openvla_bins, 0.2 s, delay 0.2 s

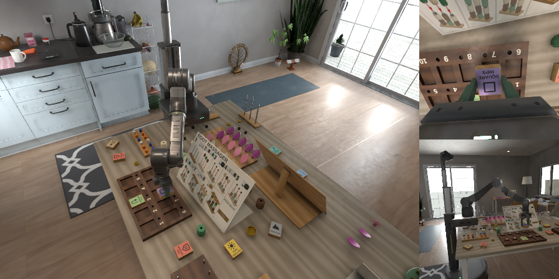R -214 243 1133, -3 75 66, 53 57 -63, 53. Base. Camera 1042, 3 -76 -65

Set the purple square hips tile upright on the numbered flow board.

127 135 134 128 128 128 98 128 128 128
